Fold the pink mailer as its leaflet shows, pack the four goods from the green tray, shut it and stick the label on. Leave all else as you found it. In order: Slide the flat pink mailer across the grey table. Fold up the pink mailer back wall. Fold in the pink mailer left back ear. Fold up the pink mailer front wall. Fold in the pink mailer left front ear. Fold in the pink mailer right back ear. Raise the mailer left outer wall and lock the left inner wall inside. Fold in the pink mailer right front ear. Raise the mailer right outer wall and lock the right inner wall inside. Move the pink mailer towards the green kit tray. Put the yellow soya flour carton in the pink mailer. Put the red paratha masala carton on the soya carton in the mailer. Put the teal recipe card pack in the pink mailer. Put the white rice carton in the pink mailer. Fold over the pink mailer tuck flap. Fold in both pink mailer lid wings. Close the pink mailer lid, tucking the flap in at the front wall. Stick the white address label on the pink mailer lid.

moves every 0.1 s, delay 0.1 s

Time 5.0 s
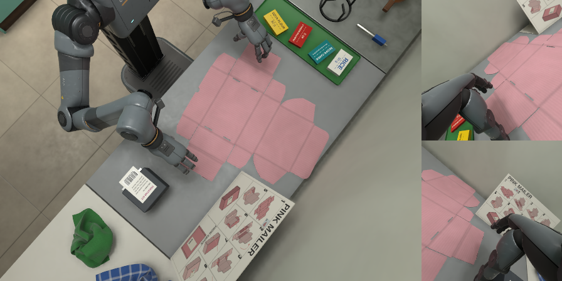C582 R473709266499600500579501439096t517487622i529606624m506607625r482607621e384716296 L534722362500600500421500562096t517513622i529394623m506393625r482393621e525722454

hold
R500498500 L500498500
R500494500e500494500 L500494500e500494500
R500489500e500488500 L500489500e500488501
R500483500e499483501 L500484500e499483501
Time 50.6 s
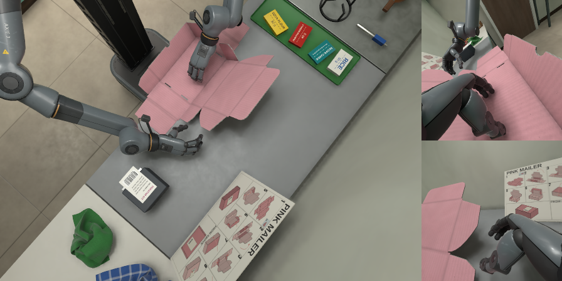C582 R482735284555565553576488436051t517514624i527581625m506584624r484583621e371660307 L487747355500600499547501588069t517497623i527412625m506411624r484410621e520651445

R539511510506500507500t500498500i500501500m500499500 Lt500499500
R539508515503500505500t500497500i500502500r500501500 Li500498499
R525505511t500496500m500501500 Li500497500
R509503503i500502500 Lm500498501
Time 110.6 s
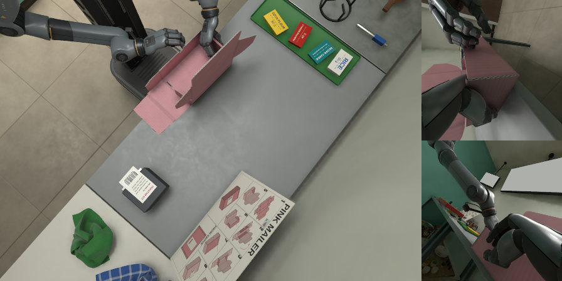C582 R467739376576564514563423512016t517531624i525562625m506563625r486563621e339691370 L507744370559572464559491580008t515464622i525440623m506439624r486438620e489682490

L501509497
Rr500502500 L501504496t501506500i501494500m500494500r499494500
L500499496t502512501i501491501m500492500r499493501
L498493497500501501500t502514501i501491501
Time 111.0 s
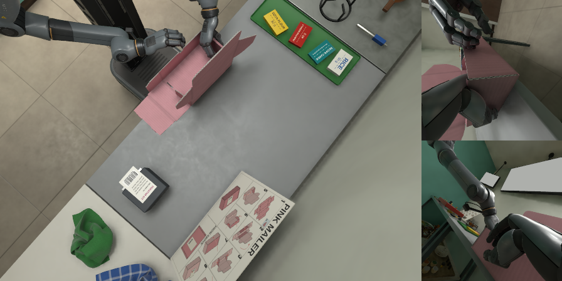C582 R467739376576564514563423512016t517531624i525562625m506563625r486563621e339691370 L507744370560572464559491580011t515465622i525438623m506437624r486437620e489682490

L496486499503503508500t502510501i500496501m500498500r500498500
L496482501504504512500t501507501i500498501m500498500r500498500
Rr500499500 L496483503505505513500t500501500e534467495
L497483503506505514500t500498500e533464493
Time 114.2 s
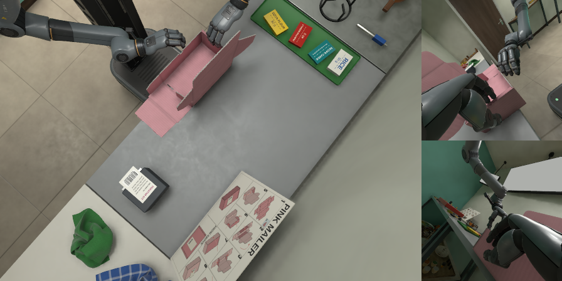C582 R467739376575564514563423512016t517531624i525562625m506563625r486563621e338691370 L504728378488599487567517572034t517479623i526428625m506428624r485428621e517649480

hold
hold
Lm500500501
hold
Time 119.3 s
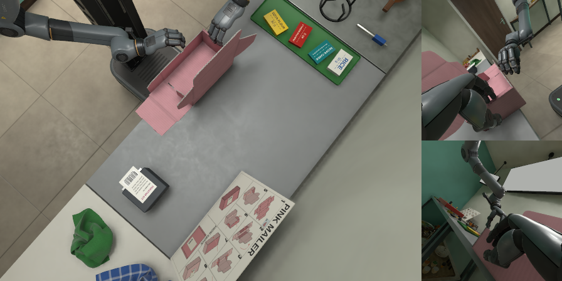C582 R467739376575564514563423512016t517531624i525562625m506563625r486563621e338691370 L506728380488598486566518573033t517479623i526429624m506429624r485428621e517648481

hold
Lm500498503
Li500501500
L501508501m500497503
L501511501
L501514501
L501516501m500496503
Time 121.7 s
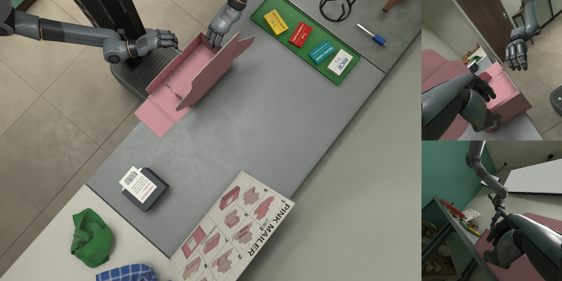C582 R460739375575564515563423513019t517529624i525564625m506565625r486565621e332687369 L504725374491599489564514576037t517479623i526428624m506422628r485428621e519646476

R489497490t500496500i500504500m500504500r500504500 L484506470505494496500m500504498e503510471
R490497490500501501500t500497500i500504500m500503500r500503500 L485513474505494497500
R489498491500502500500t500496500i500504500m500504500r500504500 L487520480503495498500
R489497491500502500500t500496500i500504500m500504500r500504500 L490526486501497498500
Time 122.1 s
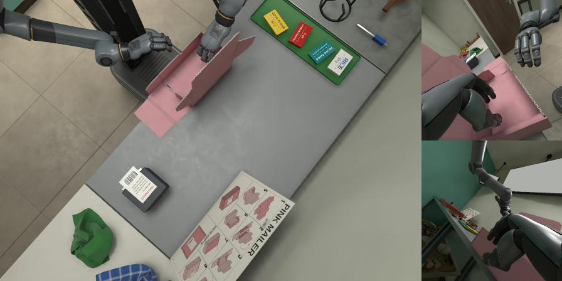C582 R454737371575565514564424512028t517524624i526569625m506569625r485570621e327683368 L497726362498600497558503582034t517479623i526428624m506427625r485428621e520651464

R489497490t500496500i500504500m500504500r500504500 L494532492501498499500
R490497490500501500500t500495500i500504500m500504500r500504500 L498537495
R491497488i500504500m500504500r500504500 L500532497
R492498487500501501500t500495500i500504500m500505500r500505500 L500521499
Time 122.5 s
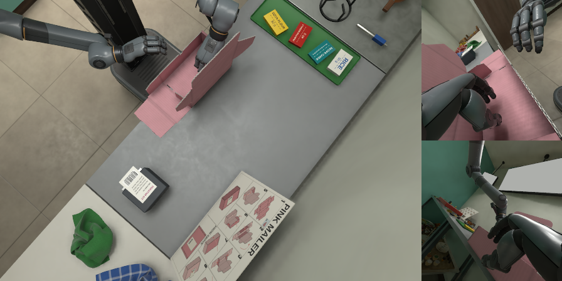C582 R448735367575565513564424511038t517520624i526575625m506574625r485575621e324679367 L493740356500600500554500584034t517479623i526428624m506428624r485428621e517659457

R493498486500501501500i500504500 L500513500
R494498485500502501500t500495500i500505500m500505500r500505500 L499510501
R495498484 L500507501
R495498483t500494500i500505500m500505500r500505500 L500505501t500499500
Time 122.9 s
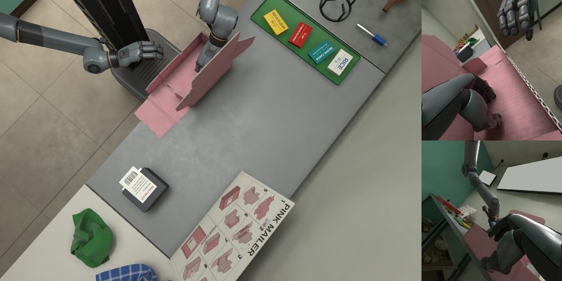C582 R445734360574566511565425509048t517515624i527579625m506580625r484580621e322677365 L493747356500600500554500584035t517479623i526428624m506428624r485428621e516662455

R496499483500501500500t500496500 L500505501500500500500
R496499482t500494500i500505500m500505500r500505500 Lt501495500i500502500m500501500
R496499482500501501500t500497500r500503500 L501505501t501493499i500503500m500502500
R496498483500501501500t500495500i500505500m500505500r500505500
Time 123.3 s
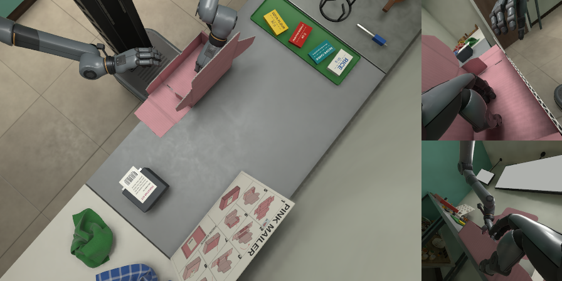C582 R443733353574566510566425509059t517509624i527584625m506585625r484585621e321675362 L493747356500600500554500584035t517479623i526428624m506428624r485428621e516662455

R497498487
Lt500497500
Lt500499500i500501500
R501500500 Lt500500501m500499500
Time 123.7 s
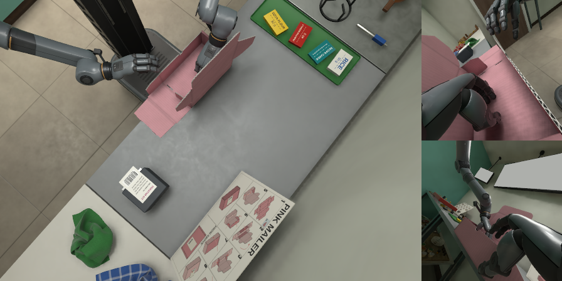C582 R441733348574567510566426508068t517505624i527589625m506589625r484589621e320673360 L493747355500600500554500584029t517475623i526430624m506430624r485428621e516662455

Lt500501500i500499500
R501501490 L501506501t500502500
R500502474 L501508501
R503502463 L501509501
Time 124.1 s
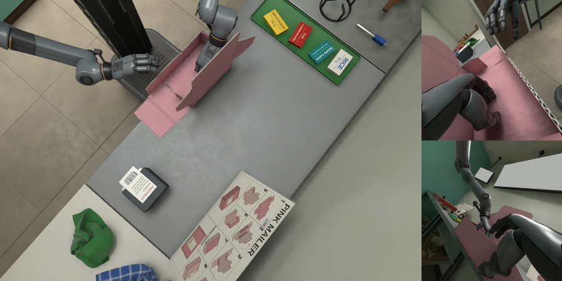C582 R441733347574567510566426508068t517505624i527589625m506589625r484590621e321673359 L493747355500600500554500584029t517475623i526429624m506429624r485428621e516663455

R511501461500499500500 Lt500502501
R521499467500497497500
R530498475501495494500
R534498486502492493500
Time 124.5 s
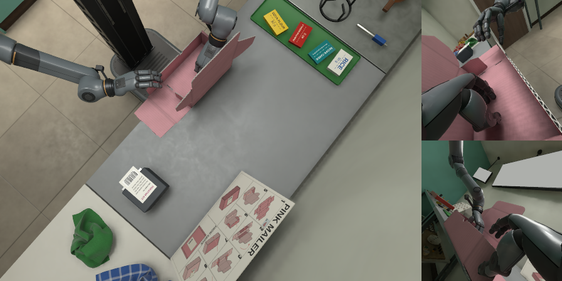C582 R445733332575565511564424510068t517504624i527589625m506589625r484590621e326675348 L493747355500600500554500584030t517476623i526430624m506429624r485428621e516663455

R537498498502489492500
R535498510502486494500
R531498520501484497500
R524498525499483500500t500503500
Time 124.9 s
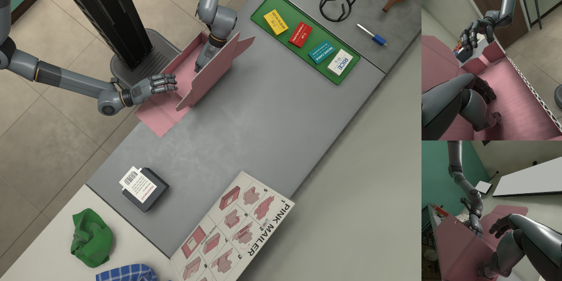C582 R458732329579557523555418515071t517502623i527589625m506589625r484590621e341681337 L493747355500600500554500584030t517476623i526430624m506429624r485428621e516663455

R516498525498482503500
R508499523497482505500
R503499522497482505500t501503501
R499499521497482505500
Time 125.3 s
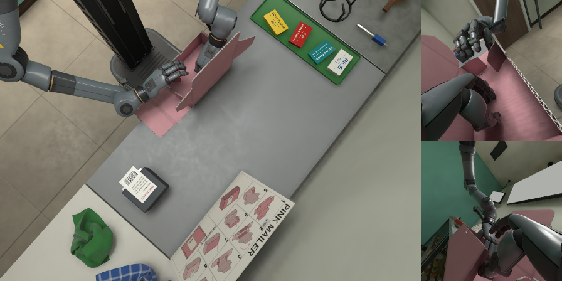C582 R467730342568559543549419532069t516503623i527589625m506589625r484590621e352680328 L493747355500600500554500584030t517476623i526430624m506429624r485428621e516663455

R496499521498481504500
R497500511
R501501495501504499500t502501500
R503501484502514497500
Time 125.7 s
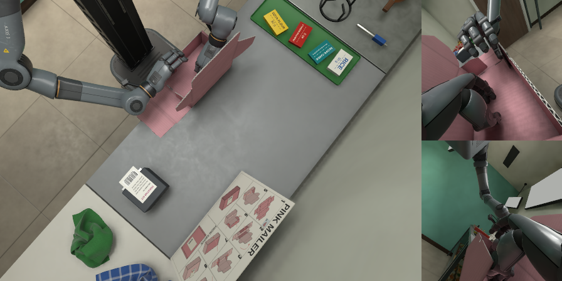C582 R465730350553564556544423546068t516505624i527589625m506589625r484590621e358676321 L493747355500600500554500584030t517476623i526430624m506429624r485428621e516663455

R503502479503517497500
R501502477503517497500
R498503476503517497500t500499500
R492503476502517497500
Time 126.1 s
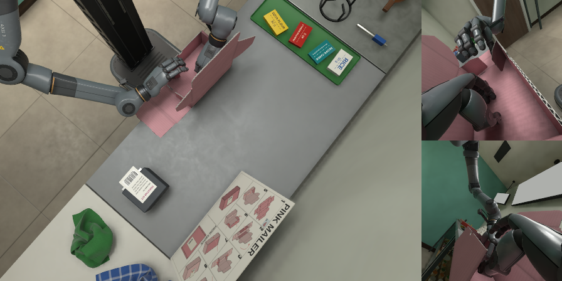C582 R466730342567559544550420533067t518506624i527589625m506589625r484590621e352679327 L493747355500600500554500584030t518476623i526430624m506429624r485428621e516663455

R485503476502517497500
R478503477502515497500t500501500i500499500m500499500r500499500
R472503479501513496500t500505500i500497500m500498500
R466504481501511495500t499500500i500498500r500498500
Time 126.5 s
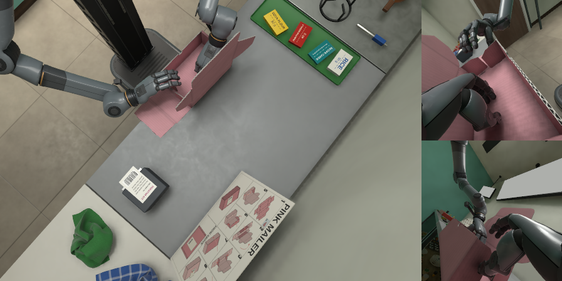C582 R459731331579555528552417518067t517505624i527589625m506589625r484590621e342681336 L493747355500600500554500584030t518475623i526430624m506429624r485428621e516663455

R460505483502509493500t499502500i500498500r500498500
R457507485503507491500t500509499i500494500m500496499r500496500
R456511486503506490500t500499500i500499500m500500499
R459516488503505489500t500507500i500495500m500496500r500496500
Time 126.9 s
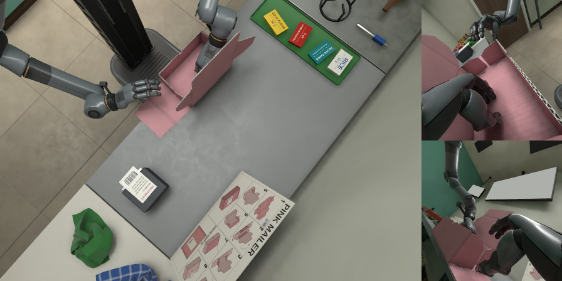C582 R442732324587546518545411509061t517509624i527586625m506587625r484587621e333679344 L493747355500600500554500584030t518475623i526430624m506429624r485428621e516663455

R463522489503503488500t500499500i500499500m500498500r500498500
R470529490502502487500t500502500i500497500m500495501r500496500
R478534490502502488500t500503500i500497500m500498500
R488528493502501491500t500509499i500494500m500497500r500498500
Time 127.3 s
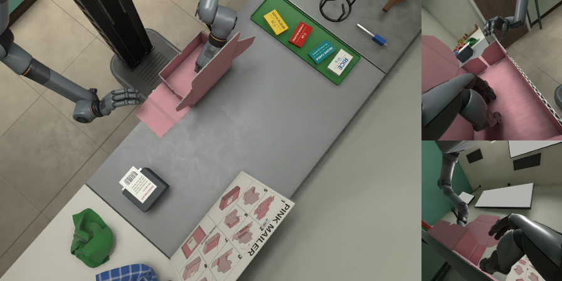C582 R425741319595529513529404504054t517512624i527582625m506584624r484583621e337684348 L493747355500600500554500584030t517475623i526430624m506429624r485428621e516663455

Rt500501500i500499500m500499500
R502504499t500498500i500501500
Rt500495500
hold
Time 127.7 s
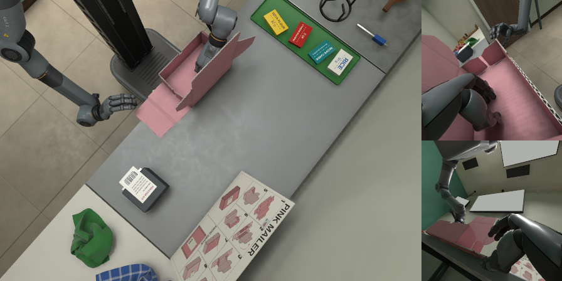C582 R421747318597521512520402502047t517517624i526579625m506581625r484581621e347690348 L493747355500600500554500584030t518475623i526430624m506429624r485428621e516663455

R507500497
R515500493
R520500490
R521500489
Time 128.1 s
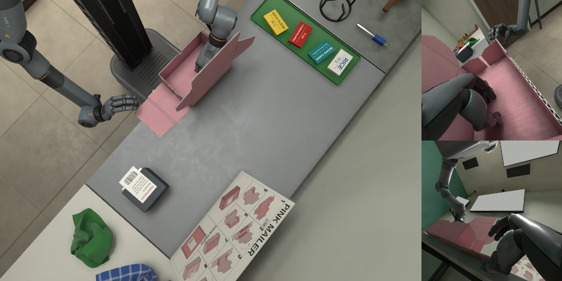C582 R424747316597521512521402503052t517513624i527581625m506581625r484581621e349691347 L493747355500600500554500584030t518475623i526430624m506429624r485428621e516663455

R517491492
R509475496500500500500
R504463501500500501500
R506459506499500504500
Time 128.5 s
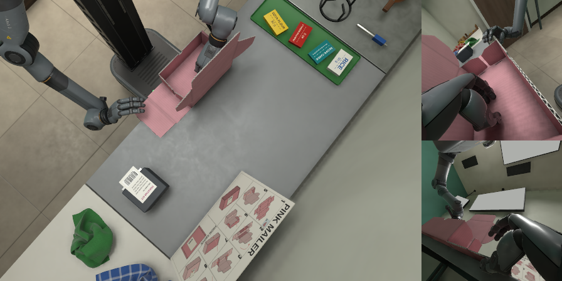C582 R431742313597521513521402503052t517512624i527581625m506581625r484581621e348690346 L493747355500600500554500584030t518475623i526430624m506429624r485428621e516663455

R511460510499500507500
R516463513499500509500
R520466517498501511500t500502500
R523469520498501512500t500503500
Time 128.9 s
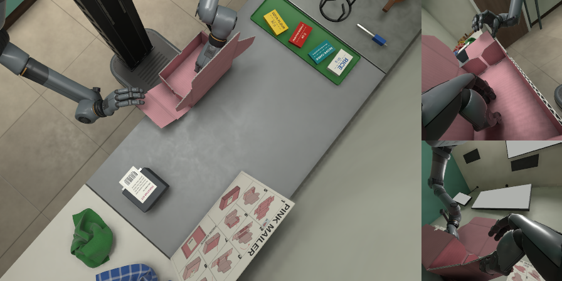C582 R435726317594531513530405504054t517511624i527581625m506581625r484581621e332679347 L493747355500600500554500584030t518476623i526430624m506429624r485428621e516663455

R525473523498500511500
R527477525499500511500
R529483526499500511500t501503500
R530488527498500510500t501503500
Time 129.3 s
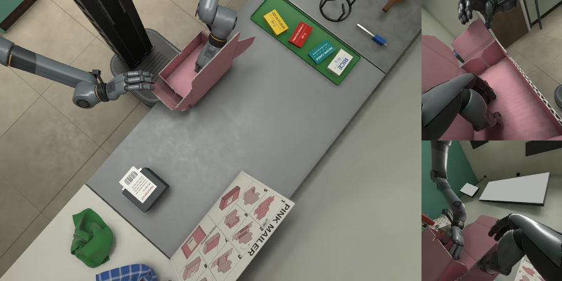C582 R444715326588545511545411506053t516511624i527581625m506581625r484581621e324673349 L493747355500600500554500584030t518476623i526430624m506429624r485428621e516663455

R515496513499500504500t501503500
R489508487501500495500t501503500
R469518470502500489500t501501500m500499500r500499500
R463524469503500487500
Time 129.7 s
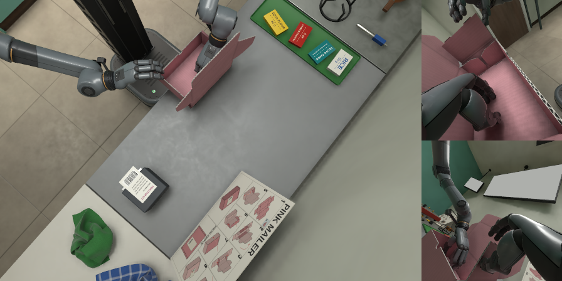C582 R450713332585552511552415507050t517514624i527581625m506581625r484581621e324673350 L493747355500600500554500584029t518475623i526429624m506429624r485428621e516663455

R462526477502500489500t500501500i500499500r500495500
R461526487501500493500t500506500i500497500m500499500r500498500
R461528496501500496500t500509499i500495499m500498499r500497500
R462530502t500510499i500494499m500497499
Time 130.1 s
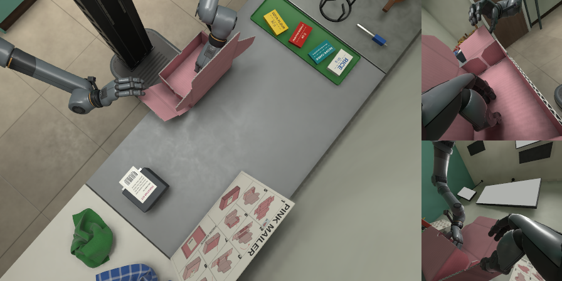C582 R435721323591539512539408505049t517514624i527580625m506581625r485579621e324674350 L493747355500600500554500584030t518476623i526430624m506429624r485428621e516663455

R468533503t500499500i500498500m500498500r500498500
R478537500t500499500i500499500
R492536495t500495501i500501501m500498501
R506531490500499501500m500498500
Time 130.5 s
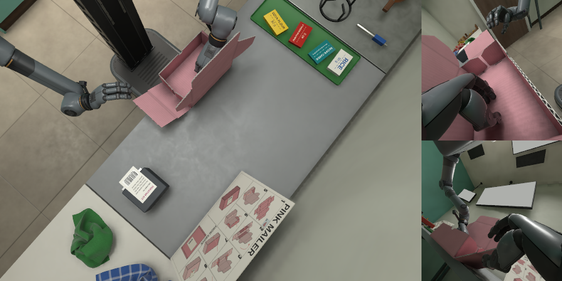C582 R419736324592537511536407504040t517520623i526576624m506578624r485577621e326677352 L493747355500600500554500584030t517475623i526430624m506429624r485428621e516663455

R521524484
R533516478
R531508481
R516503490
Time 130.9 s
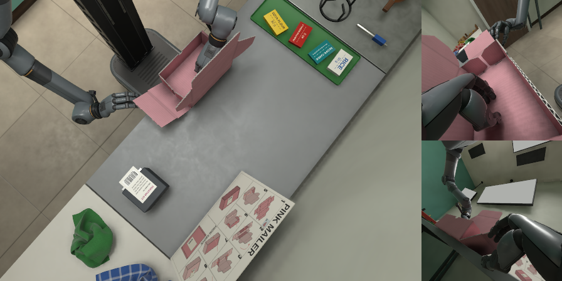C582 R424746319592537512536407505042t517518624i526576625m506576624r485576621e339685348 L493747355500600500554500584030t518475623i526430624m506429624r485428621e516663455

hold
hold
hold
R509487501
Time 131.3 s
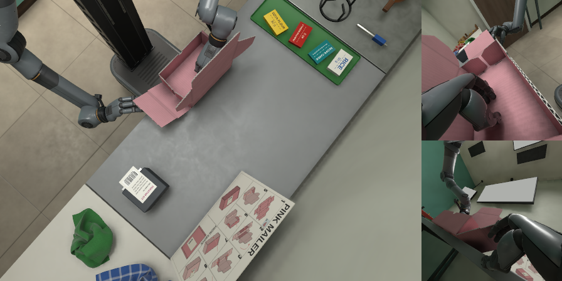C582 R429747315592537512537407505042t517518624i526576625m506576624r485576621e342687346 L493747355500600500554500584030t518475623i526430624m506429624r485428621e516663455

R517474503500500501500
R518472504499496505500
R516475505498491509500t500497500i500502500m500502500r500502500
R516479506497489511500i500503500
